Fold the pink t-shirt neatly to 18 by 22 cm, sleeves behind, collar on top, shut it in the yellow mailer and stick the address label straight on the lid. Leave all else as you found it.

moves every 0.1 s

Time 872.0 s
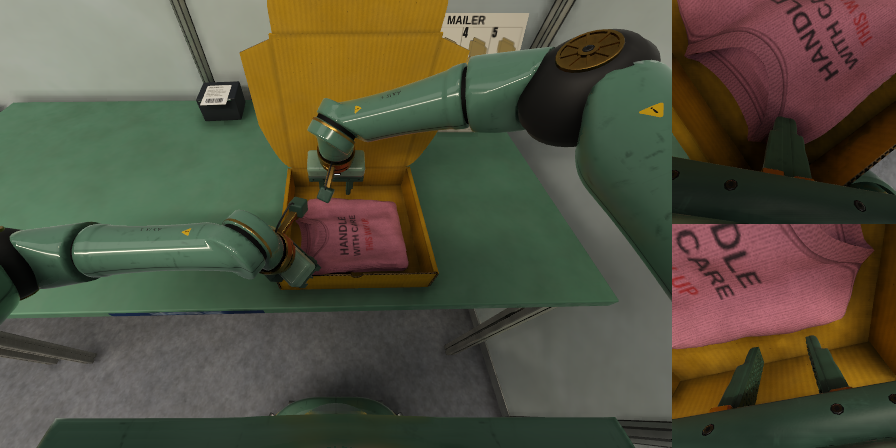C554 R498615356500597526400500500046e554530307 L488623311534588533571500429000e397572285 E500554

R500490508
R500493505
R500497502
hold
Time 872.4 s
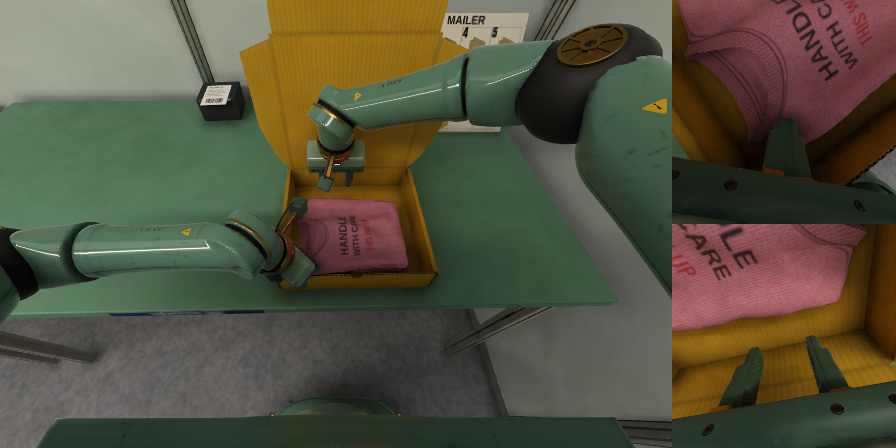C554 R498612359500597526400500500046e553530307 L488623311534588533571500429000e397572285 E500554

hold
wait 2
R500497498499503500500
R501495497499507501496
R501493496499512503500
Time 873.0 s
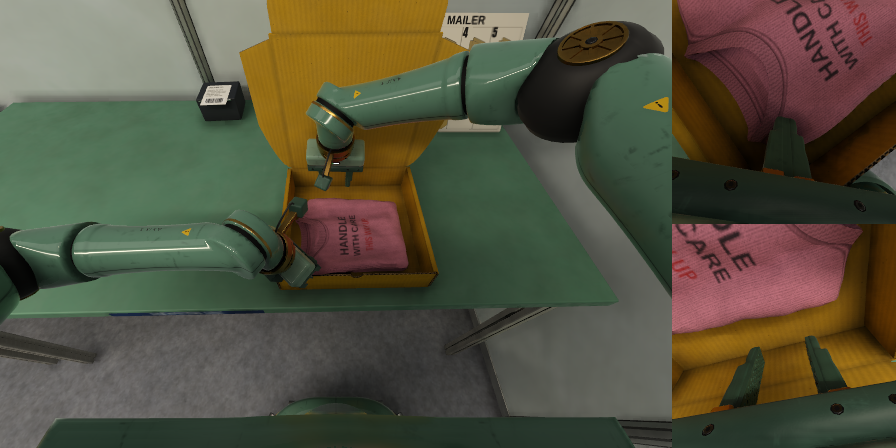C554 R498611358500597525400499504042e553529307 L488623311534588533571500429000e397572285 E500554

R501492494498515503497
R501490494497516503500
R501490494497516504497
R501491494498516504500
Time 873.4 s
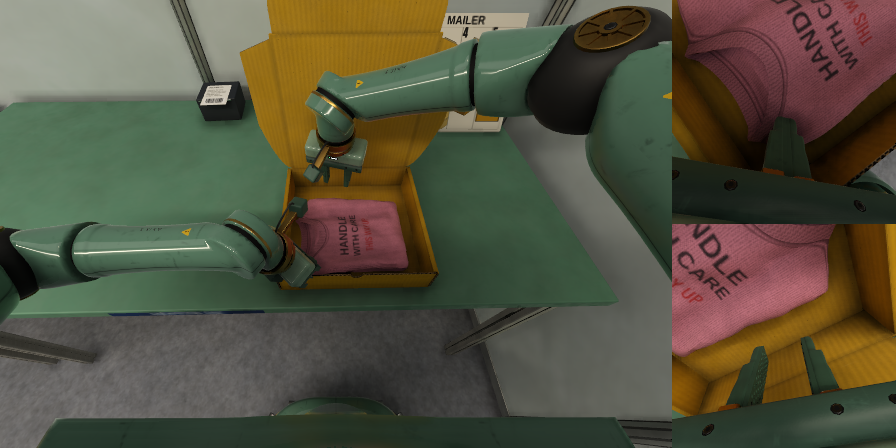C554 R499607356501598522404495527036e555527307 L488623311534588533571500429000e397572285 E500554

R502492495498516503500
R501493495497516503500
R500493495497516504495
R501493495498515504500
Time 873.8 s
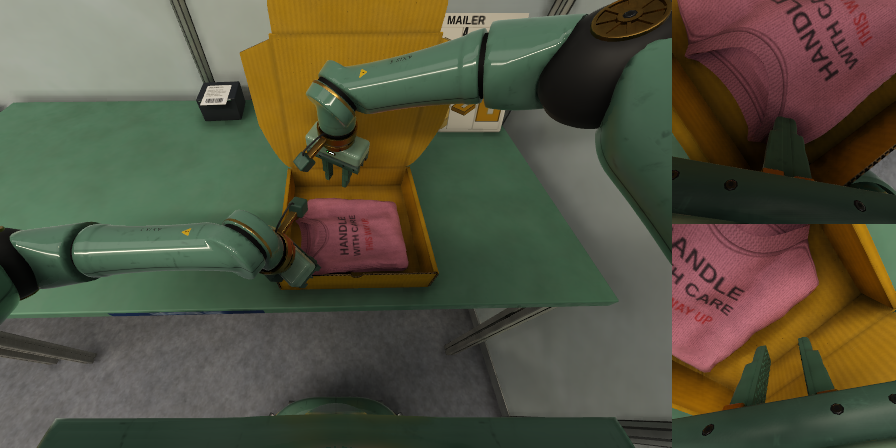C554 R499604354501598518414491549031e556525306 L488623311534588533571500429000e397572285 E500554

R501493495498515503500
R501494496497516502500
R501494496497516502496
R501494496498516502500
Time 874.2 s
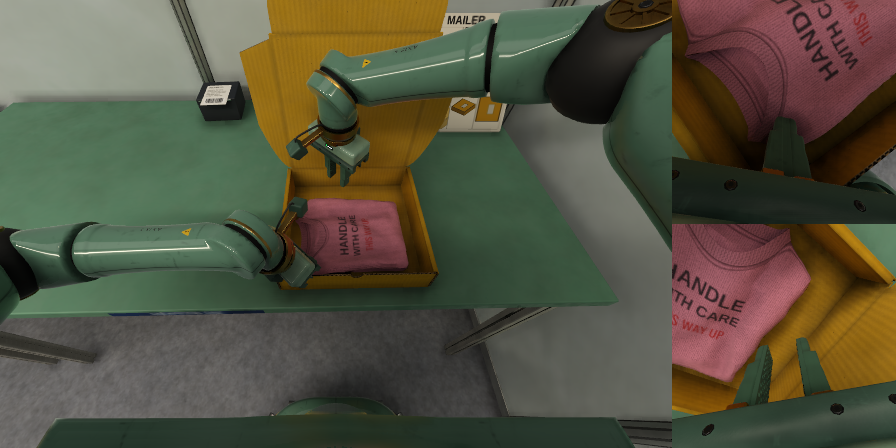C554 R499602352501599514428491568027e557524306 L488623311534588533571500429000e397572285 E500554

R501494496498516501500
R501495496497516501500
R501495496497516502496
R502495496497516502500
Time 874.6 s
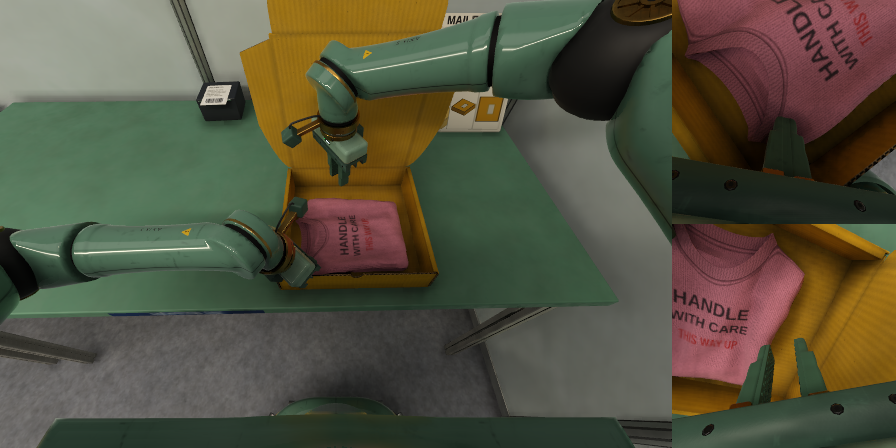C554 R500600351501599510446492584023e557523306 L488623311534588533571500429000e397572285 E500554

R501495497497516501500
R501496497497516501500
R500496497497516501496
R501496497497516501500
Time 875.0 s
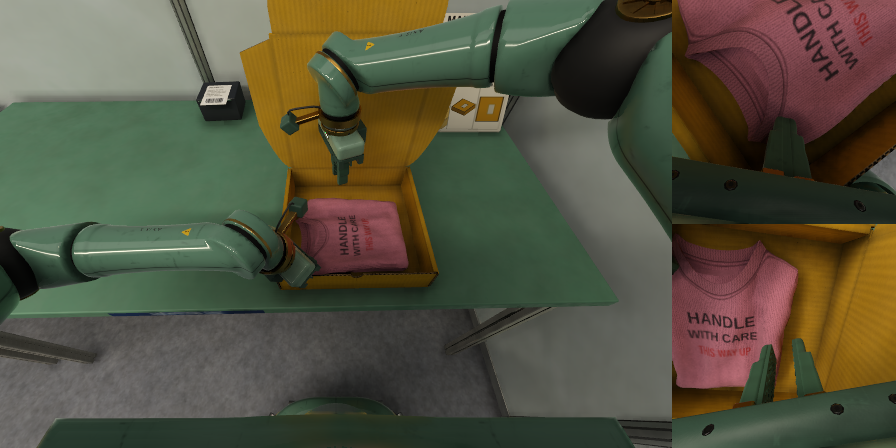C554 R500598349502600506468495595019e557523306 L488623311534588533571500429000e397572285 E500554

R501496497498516501500
R501496497498516501500
R500497497497516501497
R500498498498513501500
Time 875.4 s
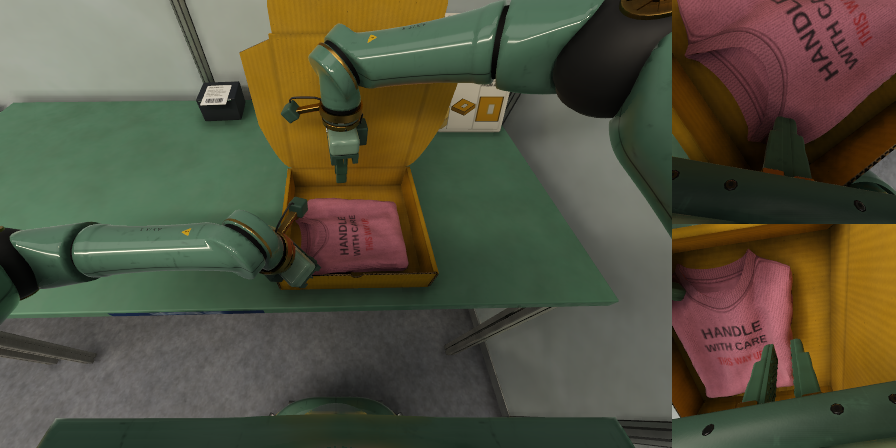C554 R501596348501600502492499600016e557522306 L488623311533588533571500429000e397572285 E500554

R500499498499508501500
R501498499499504501500
hold
R500500500
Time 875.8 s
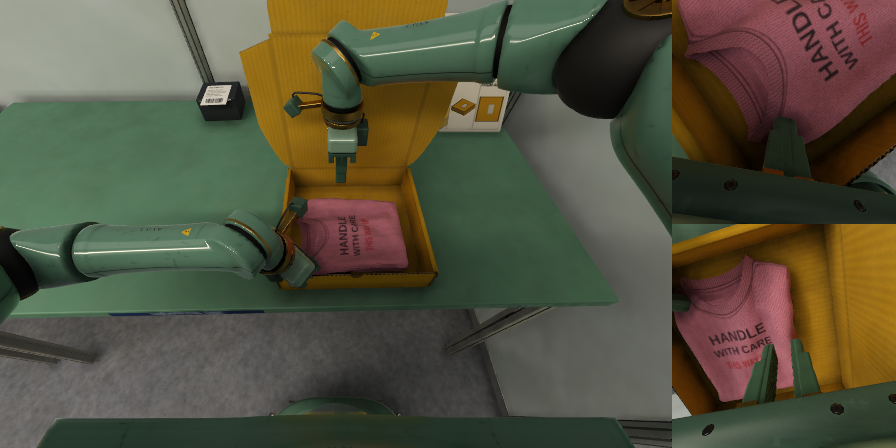C554 R501596348500600500500500600016e557523306 L488623311533588533571500429000e397572285 E500554

hold
hold
hold
L500501502
L500501504
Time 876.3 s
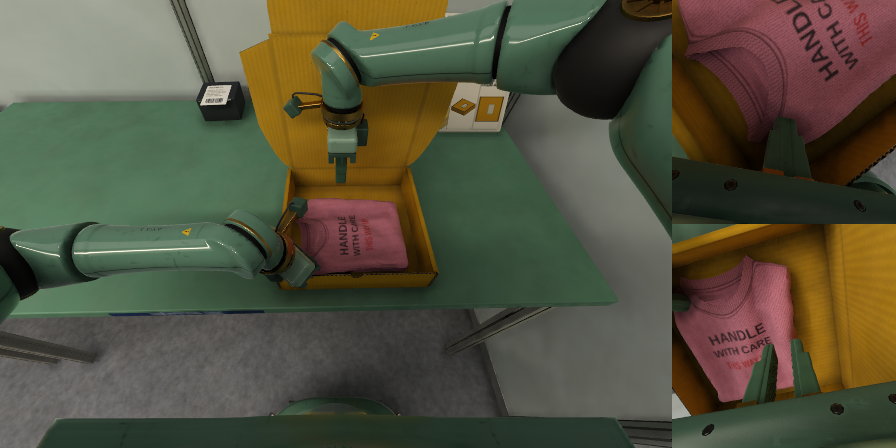C554 R501596348500600500499500600016e557523306 L488623312534588533571500429000e397572285 E500554

L500500506
L500500508
L500500508
L500500507
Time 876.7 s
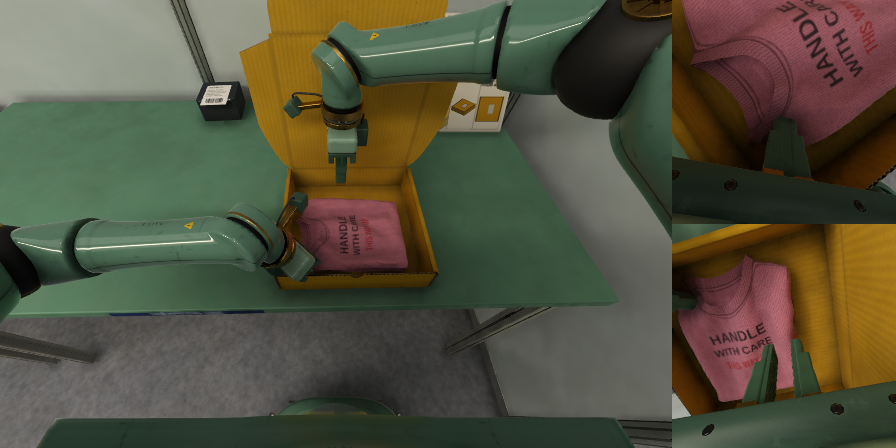C554 R501596348500600500499500600016e557523306 L488623314533588533571500429000e397571285 E500554

L500500506
L500500506
L500500504
L500499502
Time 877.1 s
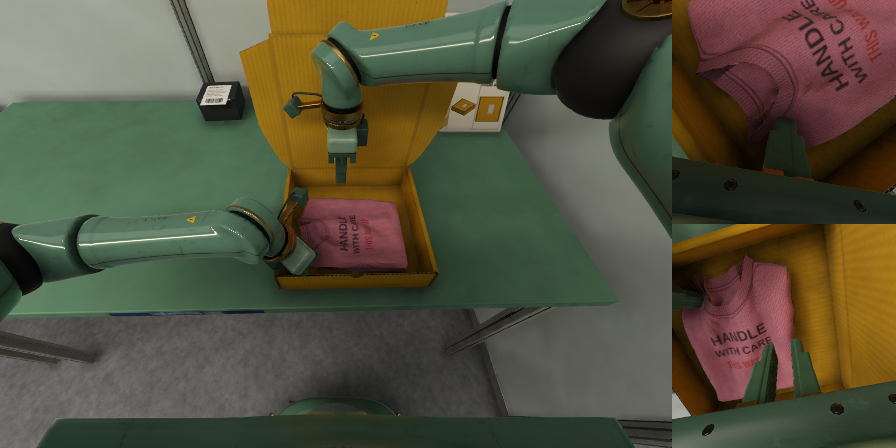C554 R501596348500600500499500600016e557523306 L488623317533588533571500429000e398571286 E500554

L500491499
L499481497
L495471496499502501500
L491465497498505503510
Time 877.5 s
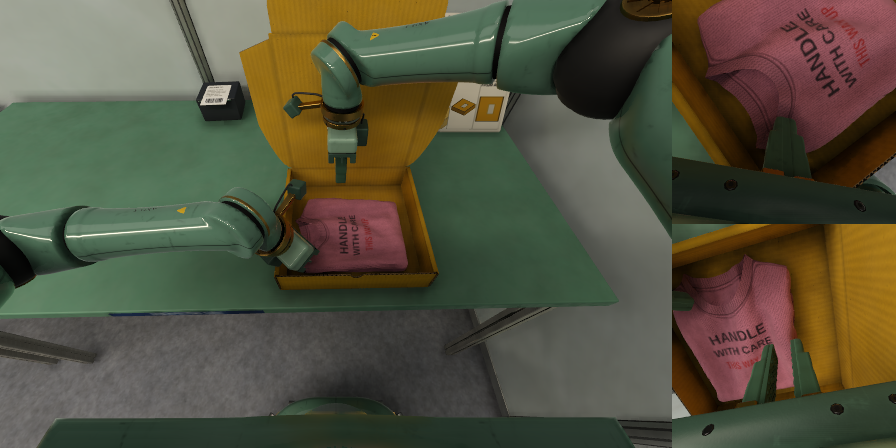C554 R501596348500600500499500600016e557523306 L487616316533589532570500429000e396567287 E500554

L487463499496508505508
L482464500495509506500
L478465501495511505503
L477467502495512505505
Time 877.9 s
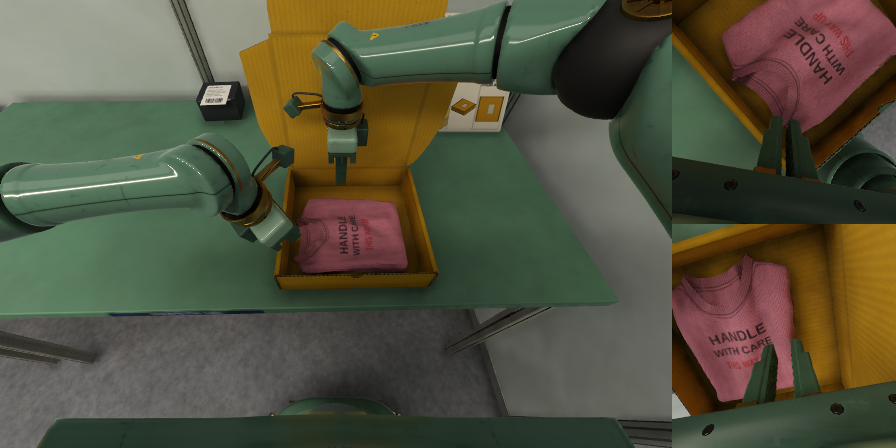C554 R501596348500600500499500600016e557523306 L479601316530592523560501420008e391554288 E500554

L476469505496512503500
L476471507498512501500
L474473509499513500500
L472474511499513500504
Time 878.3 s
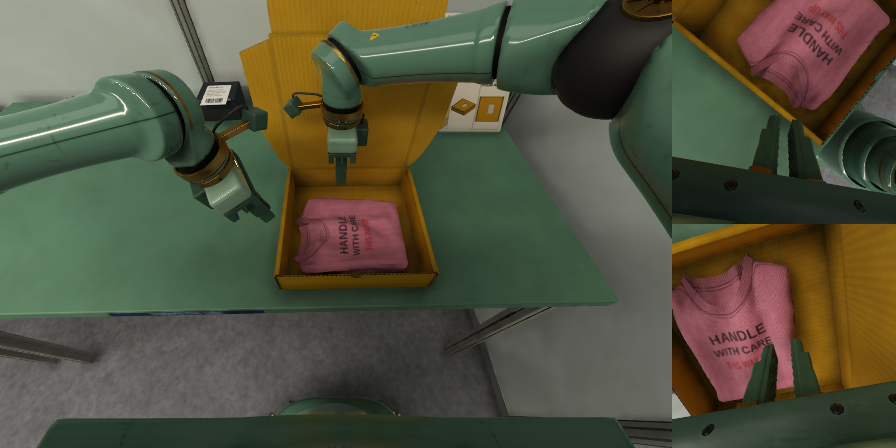C554 R501596348500600500499500600016e557523306 L469588319531594515545499410011e384546284 E500554

L471475514499513499500
L471477515499512499500
L476483512499509500500
L483489509499507500500
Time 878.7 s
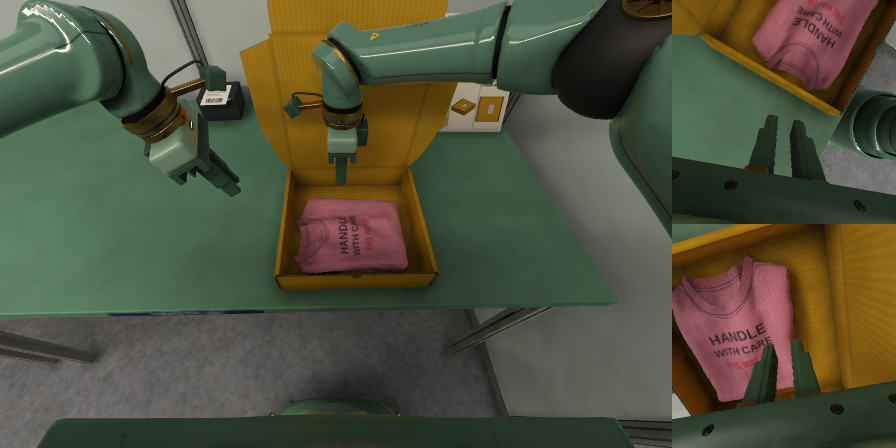C554 R501596348500600500499500600016e557523306 L457579325534594508529497404015e380542279 E500554

L491495504
L497498501
hold
hold
E501498
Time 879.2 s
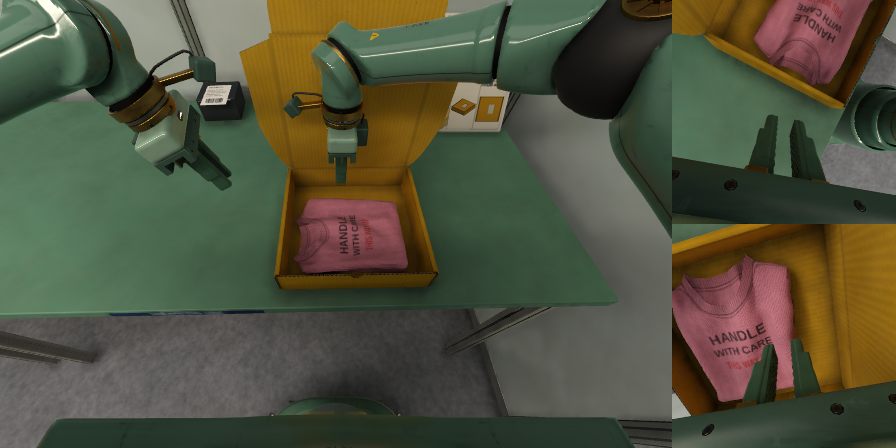C554 R501596348500600500499500600016e557523306 L455578326534594506526497403015e379541279 E500554

E501482
E500458
E500437
E500436
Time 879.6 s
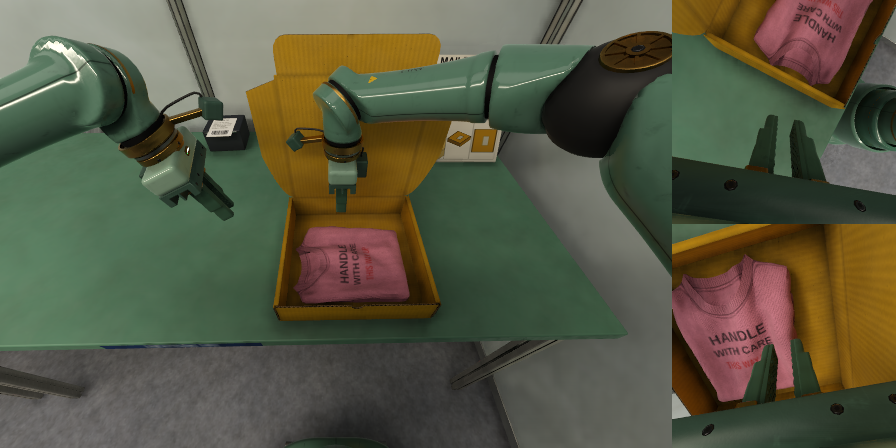C547 R501599346500600500500500600016e557525304 L455581324534594506526497403015e379544278 E500547

E500455
hold
hold
hold
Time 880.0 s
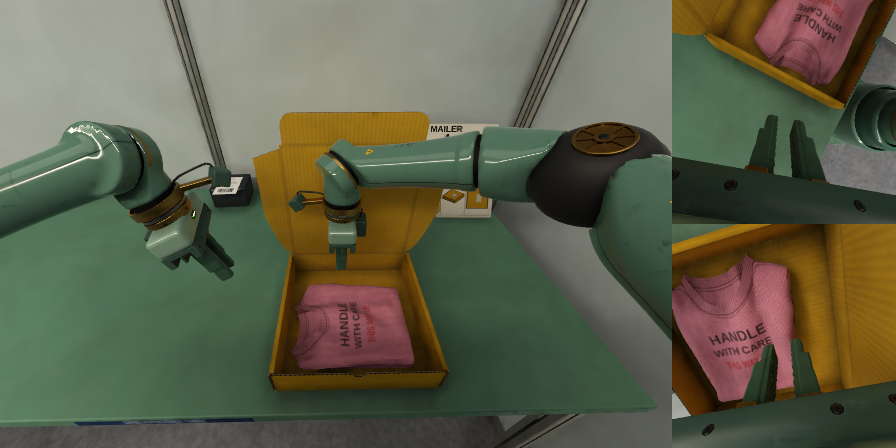C538 R501602345500600500500500600016e557529303 L455584323534594506526497403015e379547276 E500538

hold
hold
hold
R511497498501501504503 L501494503501501499503
R522494496501501508506 L501488507501502498507
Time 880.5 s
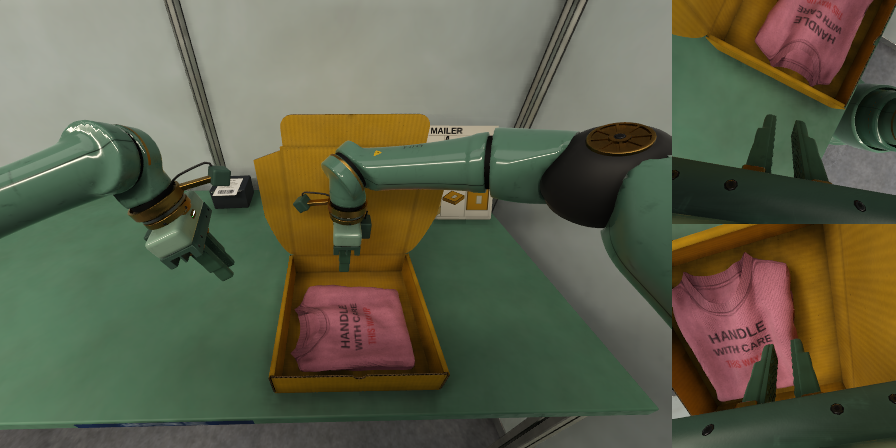C538 R504602344496600501500499600022e561528303 L455583324535593506525497403022e380547276 E500538

R534490495501502512500e555493493 L503481511501502496500
R539488495501502515505 L504477514501503494504
R541487495501502517500 L504474516501503494500
R540488496501502517504 L505474516501503494504
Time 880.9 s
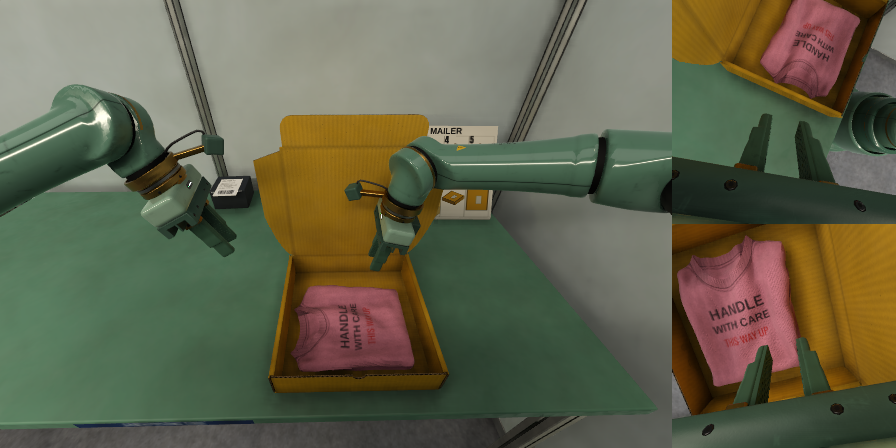C538 R520597343475597503503498600031e586528298 L456573330543590506520496402030e382545279 E500538

R539488497502503517500 L506473517502503494500
R537487498502503517504 L506473517502503494505
R534487499501502517500 L506473517502503494500
R532487500501502517500 L507472517501503494500
